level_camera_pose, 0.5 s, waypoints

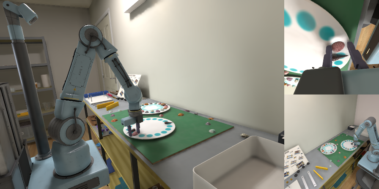R -56 345 756, 0 100 0, -82 0 -57, 37. Camera 1221, -2 20 98, 100 9 0
R486586439500600500418500443037

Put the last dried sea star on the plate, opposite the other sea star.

R494579442502600497424500435013
